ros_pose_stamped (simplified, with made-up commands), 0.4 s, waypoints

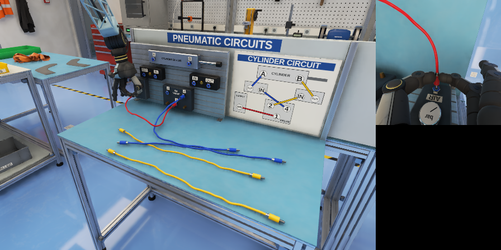R 846 69 856, 3 -18 -98, 10 98 -17, 4, tips 0 -17 158, 30 102 173, 0 10 160, -30 106 171. Base. Camera -16 -624 1268, 80 36 -48, 41 -91 -1
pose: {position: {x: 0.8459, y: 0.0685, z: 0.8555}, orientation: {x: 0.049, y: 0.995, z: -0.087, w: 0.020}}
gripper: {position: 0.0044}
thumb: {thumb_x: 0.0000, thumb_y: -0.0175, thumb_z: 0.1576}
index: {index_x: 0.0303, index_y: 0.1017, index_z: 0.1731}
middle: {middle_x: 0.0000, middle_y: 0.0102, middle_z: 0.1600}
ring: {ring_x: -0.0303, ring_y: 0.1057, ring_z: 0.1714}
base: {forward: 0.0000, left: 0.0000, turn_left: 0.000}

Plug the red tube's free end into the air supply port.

pose: {position: {x: 0.8544, y: 0.0669, z: 0.8512}, orientation: {x: 0.039, y: 0.995, z: -0.087, w: 0.020}}
gripper: {position: 0.0000}
thumb: {thumb_x: 0.0000, thumb_y: -0.0068, thumb_z: 0.1518}
index: {index_x: 0.0303, index_y: 0.0955, index_z: 0.1762}
middle: {middle_x: 0.0000, middle_y: -0.0092, middle_z: 0.1478}
ring: {ring_x: -0.0303, ring_y: 0.1008, ring_z: 0.1739}
base: {forward: 0.0003, left: 0.0000, turn_left: 0.000}
